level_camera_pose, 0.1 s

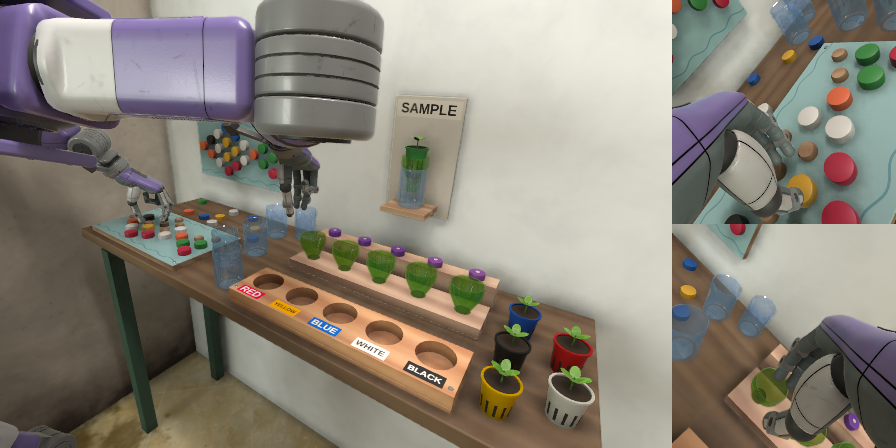R -73 221 663, 1 100 0, 32 0 95, 32, tips 15 23 124, 23 71 126, 6 70 125, -10 40 66. L -482 339 868, 0 100 0, -90 0 -43, 31, tips 14 -24 124, 24 -71 125, 6 -70 125, -10 -42 59. Base. Camera 1189, 1 36 93, 100 -4 0
R482555416501600500532500595032t500500500i500500500m500500500r500500500 L379585467500600500410500457031t500500500i500500500m500500500r500500500 B500500500

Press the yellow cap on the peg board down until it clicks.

L382586468500600500410500457032t501501500m500500501r500501505
